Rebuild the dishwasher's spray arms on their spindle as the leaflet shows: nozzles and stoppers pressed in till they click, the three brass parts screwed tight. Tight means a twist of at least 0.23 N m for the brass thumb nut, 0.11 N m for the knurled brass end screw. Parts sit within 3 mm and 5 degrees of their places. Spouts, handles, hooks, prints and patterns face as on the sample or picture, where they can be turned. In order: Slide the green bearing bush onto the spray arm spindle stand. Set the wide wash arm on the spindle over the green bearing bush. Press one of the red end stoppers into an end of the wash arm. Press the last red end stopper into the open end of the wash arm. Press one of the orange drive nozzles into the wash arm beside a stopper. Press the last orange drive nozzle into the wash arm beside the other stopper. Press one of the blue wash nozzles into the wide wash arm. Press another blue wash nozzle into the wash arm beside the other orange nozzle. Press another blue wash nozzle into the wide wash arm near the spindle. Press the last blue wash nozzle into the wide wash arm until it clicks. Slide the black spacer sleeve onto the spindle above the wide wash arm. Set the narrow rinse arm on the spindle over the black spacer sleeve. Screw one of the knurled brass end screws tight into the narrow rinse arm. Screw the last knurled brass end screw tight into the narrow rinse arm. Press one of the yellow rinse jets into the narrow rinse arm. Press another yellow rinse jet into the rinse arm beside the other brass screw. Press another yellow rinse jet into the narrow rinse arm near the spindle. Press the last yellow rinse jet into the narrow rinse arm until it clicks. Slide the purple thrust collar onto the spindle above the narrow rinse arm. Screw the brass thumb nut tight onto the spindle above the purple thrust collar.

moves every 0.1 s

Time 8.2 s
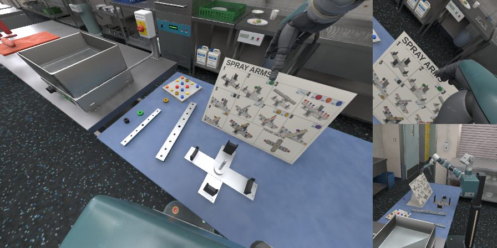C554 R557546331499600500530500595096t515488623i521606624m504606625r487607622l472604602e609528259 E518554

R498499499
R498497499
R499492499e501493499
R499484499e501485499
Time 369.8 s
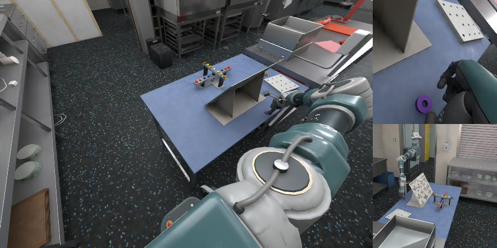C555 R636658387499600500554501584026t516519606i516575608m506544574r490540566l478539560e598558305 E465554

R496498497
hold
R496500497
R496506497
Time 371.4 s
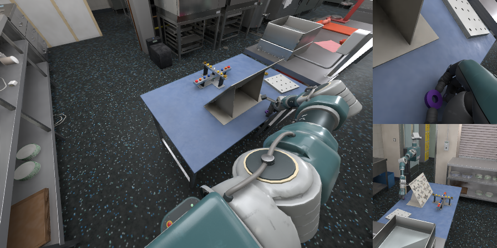C555 R636665387499600500554501584015t517524606i517565607m506544574r490540566l479539560e595563309 E465554

Ri501496499m500500497
Rt501503499m500500497r500500497l501500497
R496496498m500500497r500500497l501500497
R496494498m500500497
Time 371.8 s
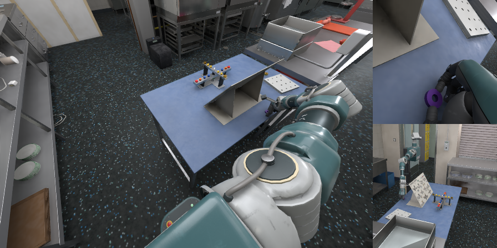C555 R636665387499600500554501584013t517526606i518566607m506544570r490540562l479539556e595563309 E465554

R497490498m500500497r500500497l500500498
R497487497
R497484497m500500497r500501498l500501499
R494484495
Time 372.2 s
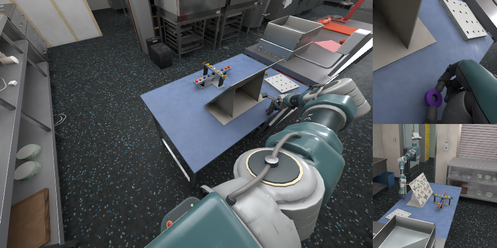C555 R636661387499600500554501584013t518527606i518566608m506544566r490540559l479539554e597560307 E465554

R488485492500500501500
R480487489t499501499m500501499r499501499l500501499
R473488486
R467488483
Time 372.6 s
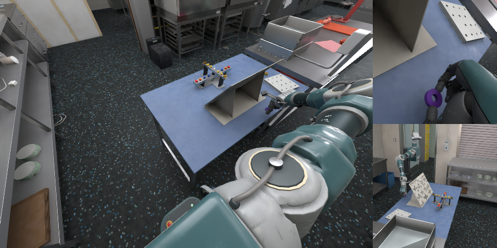C555 R629656384498600500554501584014t517526606i518566608m506545564r490542558l479541553e602555300 E465554

R462488480500499500500
R457488477
R453489474500499500500
R452489473e509494480
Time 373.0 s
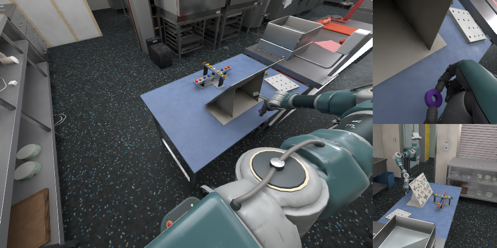C555 R613650376499600501553500584014t517526606i518566608m506545564r490542558l479541552e607549290 E465554

R452490473500499500500e508497481
R452491473
R452491473
R452490474
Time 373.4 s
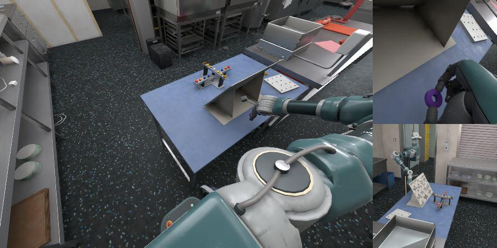C555 R593646365500600502553499585014t517526606i518566608m506545564r490542558l479541552e610547283 E465554

R452490475499499500500
R452490475e501502499
R451490476e499505504
R451489477500499501500e497505508
